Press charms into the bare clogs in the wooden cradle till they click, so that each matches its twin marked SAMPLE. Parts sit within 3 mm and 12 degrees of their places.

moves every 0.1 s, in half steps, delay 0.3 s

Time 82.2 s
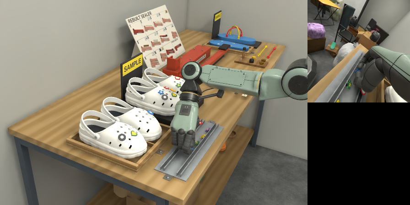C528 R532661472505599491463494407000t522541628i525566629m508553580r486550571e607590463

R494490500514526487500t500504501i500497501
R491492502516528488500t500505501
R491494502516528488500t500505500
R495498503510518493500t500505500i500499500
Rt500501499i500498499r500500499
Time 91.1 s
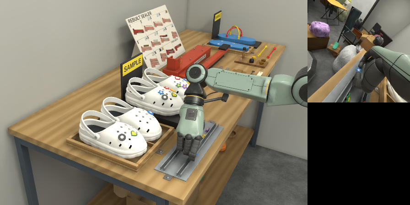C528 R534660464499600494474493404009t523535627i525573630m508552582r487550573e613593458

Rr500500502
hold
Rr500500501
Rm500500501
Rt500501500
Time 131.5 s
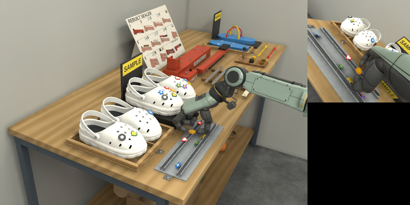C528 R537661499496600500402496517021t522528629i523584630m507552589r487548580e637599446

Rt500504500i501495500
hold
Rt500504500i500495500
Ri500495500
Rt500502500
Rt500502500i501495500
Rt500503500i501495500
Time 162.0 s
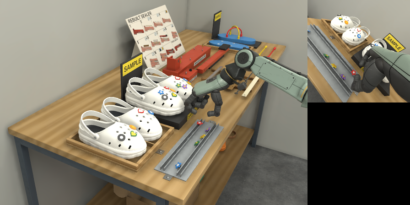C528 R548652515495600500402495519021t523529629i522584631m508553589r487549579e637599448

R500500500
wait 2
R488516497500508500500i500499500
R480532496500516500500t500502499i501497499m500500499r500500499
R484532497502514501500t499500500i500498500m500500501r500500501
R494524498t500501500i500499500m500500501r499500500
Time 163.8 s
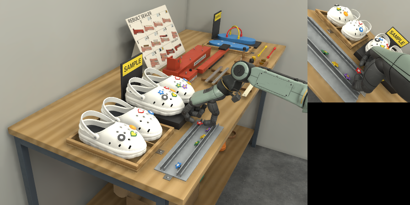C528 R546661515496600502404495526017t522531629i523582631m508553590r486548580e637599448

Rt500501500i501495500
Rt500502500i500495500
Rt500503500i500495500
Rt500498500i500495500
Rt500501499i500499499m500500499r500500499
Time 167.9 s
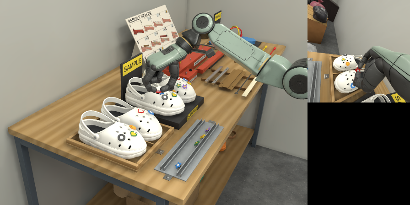C528 R502618493482598495409482463004t523538629i525570631m508552580r486550572e607590466

R450554477500478508500
R459552482500484506500
R470544487501490504500
R481532492501494502500
R490518497
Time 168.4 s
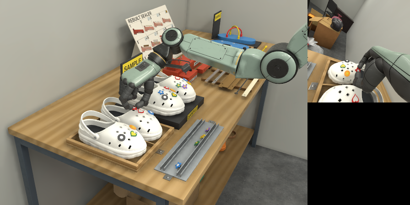C528 R483630483478597490425476439004t523538629i525570631m508552580r486550572e591580471

Rt500503498i500497498r500501499
R502502501500500500500r500501500
Rm500500501r500500501
Rt500503499i500498499
hold
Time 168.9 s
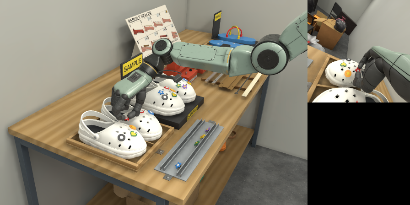C528 R478637481477597489429475435005t523538629i524570631m508552580r486550572e585576472

hold
R500508492500494500500
R498514485498490501500
R497512489
R497508497500498500500
R500506500
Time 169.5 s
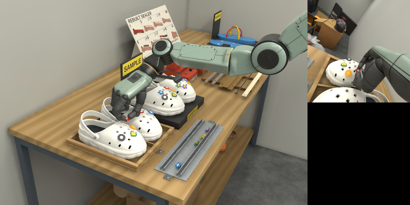C528 R478638481477597488430475433005t523538629i524570631m508552581r486550572e584575472

R500506500
R498506499
R498504499
R498504499
hold
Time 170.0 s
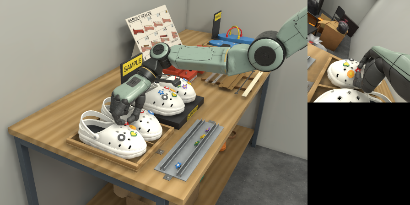C528 R478640479477596487432475431005t523538629i524570631m508552581r486550572e582573473

hold
R500500500
hold
hold
Rt500502499m500500501
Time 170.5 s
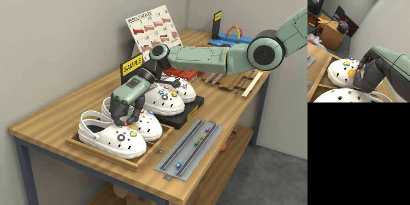C528 R477641479477596487432474431005t523538629i524570631m508552581r486550572e582573473

Rt500501500i500499500m500500501
Rt500499500i500501500m500500499
Rm500500499
Rt500499500i500501500
Rt500498500i500502500
Rt500496500i499503500
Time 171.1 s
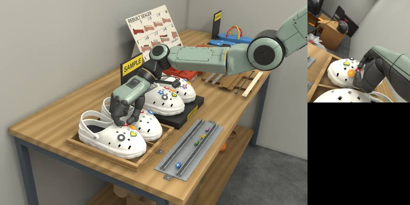C528 R477641479477596487432474431005t522537629i524570631m508552582r486550572e582573473

Rt500493500i499508500m500500503r500499502
Rt500492500i499511500m500500505r500499504
Ri499509500m500500506r500499505
Rt500498500m500500505r500500505
Rt500501500r500500503
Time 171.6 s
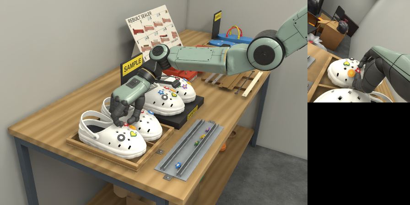C528 R477641479477596487432474431012t522533629i524575631m508552582r486550573e582573473

Rm500500502
hold
Rr500500501
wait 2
R502494501
R506488502500502500500
R513490506499512496500
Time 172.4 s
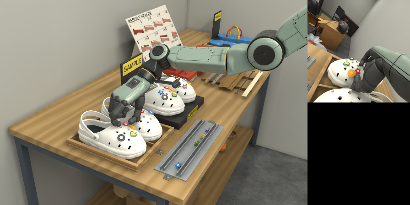C528 R477641479477596487432474431020t522529629i523584631m508552589r486549580e582573473

R521496508500524492500
R522502509500530492500
R521504508500530492500
R519504508500530492500
R517508507500528492500
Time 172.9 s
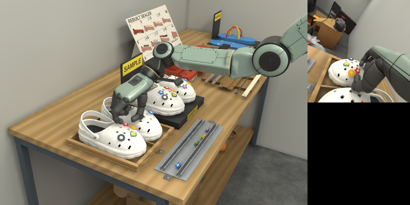C528 R480640480479597489425477438020t522529629i523584631m508552589r486549580e587578471

R510512503500516494500
R500514500
R500520500503500497500
R504530499504500495500i500501500
R507544498504500493500
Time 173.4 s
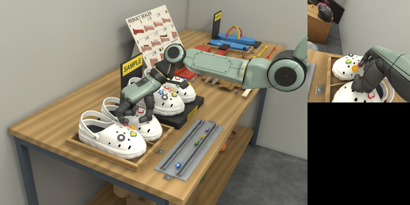C528 R485641482484599493410483459020t522529629i523584631m508552589r486549580e596585465

R507554496505498489500
R509564496504498487500i499501505
R514572496504498485500
R516574496i499501509
Ri498501510
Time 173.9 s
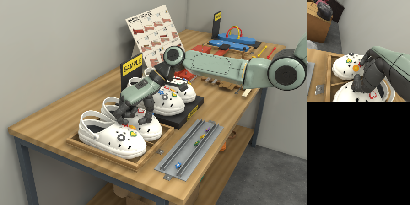C528 R485643482485599495410484459020t522529629i523584626m508552589r486549580e595584465

Ri498501511
Ri498501512
R514570496i498501512
R511554497504500487500i498500511
R509536498503500490500
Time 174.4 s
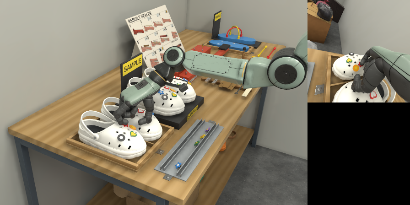C528 R484643482484598495411483459021t522529629i523584625m508552589r486549580e594584466

R504518499504500493500
R502502501504500495500i499500505
R504492501503500497500i499501503
R506486502i500502501
R506484500501502496500i500501498
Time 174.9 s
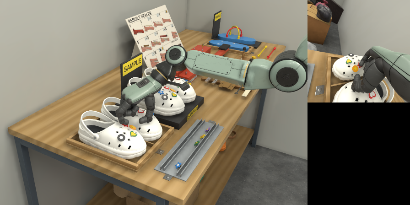C528 R485642482482598494411481459020t522529629i522583633m508552589r486549580e597586465

R509486498501506496500i501500495
R513488500504512495500
R517488499504518495500i500500497
R523488499504524493500
R525486499505528491500
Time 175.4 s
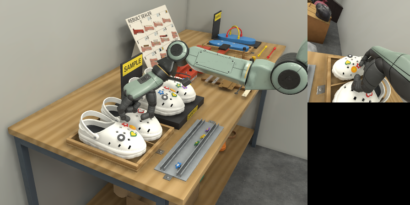C528 R487638483484599495409483461020t522529629i522584634m508552589r486549580e599587464

R525490499505530491500
R525494499505532489500
R525496499505534489500
R526498497505534489500
R526500497505534489500
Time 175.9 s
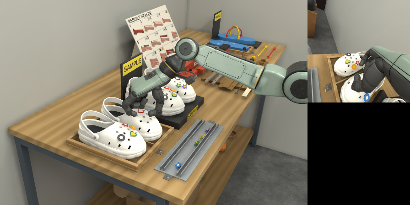C528 R493634483491600502402491484020t522529629i522584631m508552589r486549580e606591458

R525502499507534490500
R523502499507532490500
R525504499505532489500
R525504499505534489500
R523504499505534489500
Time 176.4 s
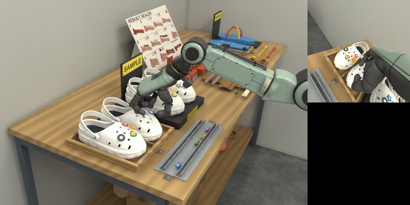C528 R501634483502600508401501517020t522529629i522584631m508552589r486549580e610594452

R523504499507534490500
R523504499507534490500
R525506501505532489500
R525508501505532489500
R523510499505534489500
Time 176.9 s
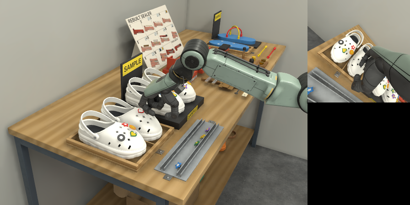C528 R509635482515598510413508548020t522529629i522584631m508552589r486549580e611594448

R523510500505534489500
R523510500505532489500
R523510500506532487500
R525512501506534487500
R523514500505534489500
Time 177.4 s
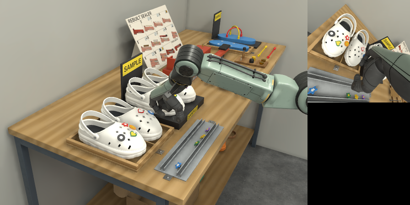C528 R516637482527596508434513574020t522529629i522584631m508552589r486549580e607593447

R520514502505534489500
R522516502505534489500
R520516502505532489500
R520516502505532489500
R520516504505534491500
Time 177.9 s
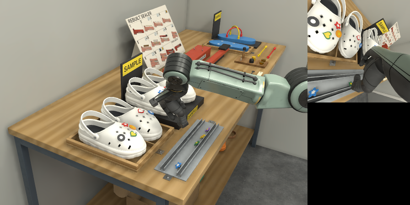C528 R523640482539592502463514592020t522529629i522584631m508552589r486549580e601590446

R520520502505534489500
R518520501505534489500
R520520502505532491500
R522522502505530491500
R525524501505528491500
